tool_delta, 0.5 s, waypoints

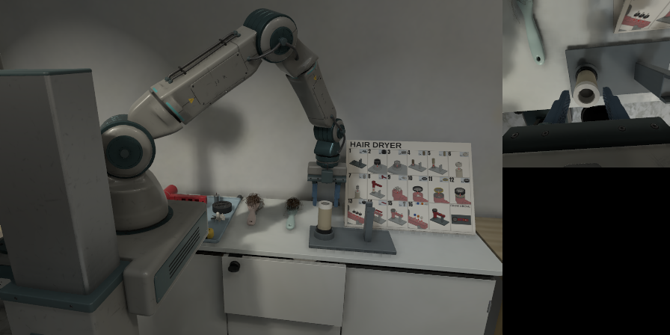R 218 431 988, 0 100 1, 98 0 -18, 52. Base. Camera 557, -1 31 95, 100 2 0

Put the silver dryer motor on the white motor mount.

R532441478500500500500
